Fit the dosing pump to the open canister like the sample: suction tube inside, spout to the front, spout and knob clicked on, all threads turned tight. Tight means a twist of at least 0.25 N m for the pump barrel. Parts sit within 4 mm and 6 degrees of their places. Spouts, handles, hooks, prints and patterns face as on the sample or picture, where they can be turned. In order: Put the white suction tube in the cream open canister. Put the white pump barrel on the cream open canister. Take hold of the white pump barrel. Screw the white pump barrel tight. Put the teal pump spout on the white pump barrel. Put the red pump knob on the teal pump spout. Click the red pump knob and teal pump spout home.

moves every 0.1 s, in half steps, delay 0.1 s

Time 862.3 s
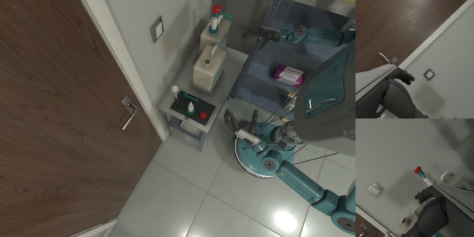C569 R582693432419507442442506581096t515488623i521606624m504606625e704683420 L555681330498493600599512503096t515512623i521394624m504394625e633681237

hold
B501504500
B502513500
B504525500
B505537500
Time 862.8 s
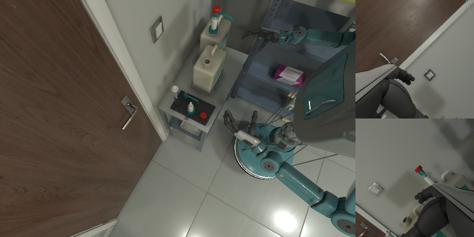C569 R581693429419507442442507581096t515488623i521606624m504606625e703683418 L554681327498493600599513503096t515512623i521394624m504394625e632681235

B507547500
B508554500
B509559500
B510562500
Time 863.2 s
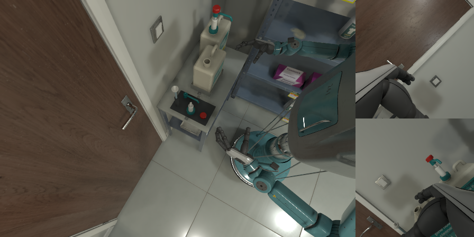C569 R571693409419507442442506581096t515488623i521606624m504606625e694683401 L543681308498493600599512503096t515512623i521394624m504394625e623681217

B510562500
B509559500
B508553499
B506544499
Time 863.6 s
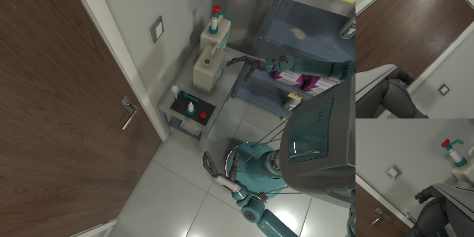C569 R557693385419507442442506581096t515488623i521606624m504606625e681683377 L530681283498493600599512503096t515512623i521394624m504394625e610681193

B505534500
B504523500
B502511500
hold
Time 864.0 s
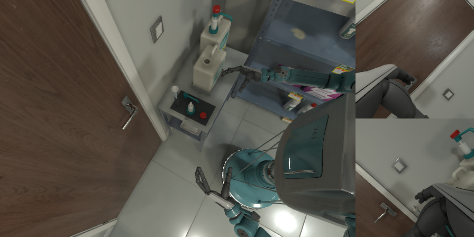C569 R551693373419507442443506582096t515488623i521606624m504606625e673683362 L524681271498493600599512503096t515512623i521394624m504394625e602681179

hold
hold
hold
hold
